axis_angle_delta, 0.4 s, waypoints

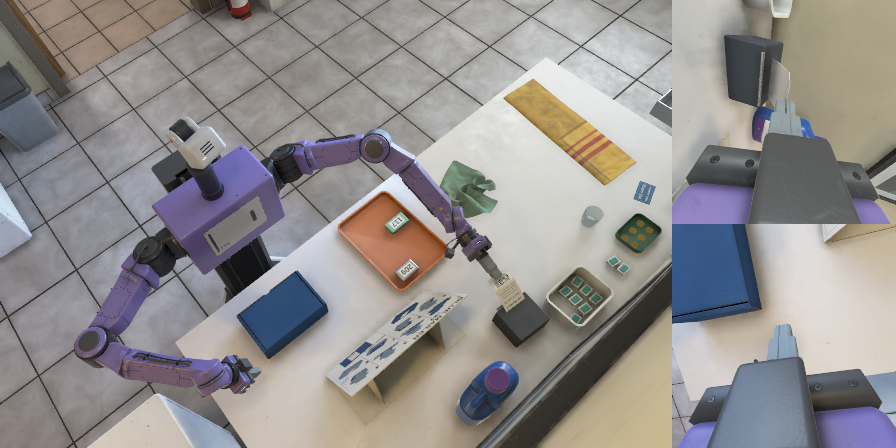R 490 -217 141, 1 42 -91, 100 -2 1, 0. L 732 518 138, 96 -8 -26, 26 -2 97, 0. Base. Camera 996 -176 1637, -42 26 -87, 64 77 -8

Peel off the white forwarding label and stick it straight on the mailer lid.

right position: 0.1 0.0 0.0; gripper: 0.0
left position: -0.2 0.0 0.3; rotation: -0.06 0.44 -0.90 0.3; gripper: 0.0
base: 0.0 0.0 0.0
